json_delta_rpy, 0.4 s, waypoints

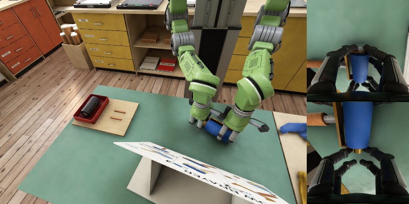R 455 -46 29, -18 10 -98, 87 -46 -20, 23, tips 18 -19 147, 18 20 147, -18 12 144, -18 -11 144. L 511 65 34, 0 0 -100, 84 -54 0, 15, tips 19 21 146, 18 -9 146, -18 -39 146, -18 36 146. Base. Camera 884 -123 603, -65 -20 -73, -21 97 -8

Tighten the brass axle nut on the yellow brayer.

{"right": {"position": {"x": -4.4, "y": 1.5, "z": -0.7}, "rotation": {"roll": -30.2, "pitch": -39.8, "yaw": 11.5}, "grip": 0.21, "thumb": {"thumb_x": 0.0, "thumb_y": -2.2, "thumb_z": -0.1}, "index": {"index_x": 0.0, "index_y": 1.0, "index_z": 0.0}, "middle": {"middle_x": 0.0, "middle_y": 6.5, "middle_z": 2.1}, "ring": {"ring_x": 0.0, "ring_y": -7.5, "ring_z": 2.1}}, "left": {"position": {"x": -0.5, "y": 0.2, "z": -0.8}, "rotation": {"roll": 0.1, "pitch": 0.1, "yaw": -0.2}, "grip": 0.00, "thumb": {"thumb_x": -0.1, "thumb_y": -12.7, "thumb_z": -4.6}, "index": {"index_x": -1.0, "index_y": 19.2, "index_z": -9.1}, "middle": {"middle_x": -1.0, "middle_y": 18.9, "middle_z": -3.1}, "ring": {"ring_x": -1.0, "ring_y": -21.1, "ring_z": -4.6}}, "base": {"forward": 0.0, "left": -0.1, "turn_left": 0.0}}
